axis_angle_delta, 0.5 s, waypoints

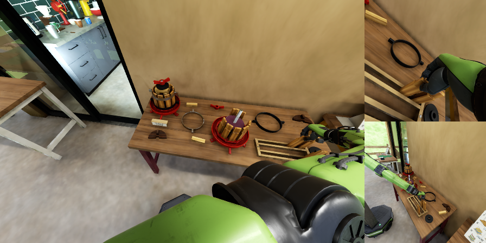R 166 -818 143, -3 -17 -98, 84 -54 7, 5, tips 15 37 125, 24 58 126, 6 57 126, -10 40 59. Base. Head -23 53. Camera 119 -30 755, 56 -24 -80, -39 -92 0

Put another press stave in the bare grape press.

position: 0.0 0.0 2.0; gripper: 0.0; thumb: 0.1 1.3 -0.4; index: -0.1 -0.5 -0.2; middle: 0.0 -0.6 -0.3; ring: 0.0 0.1 -0.2
head: 0.1 0.0
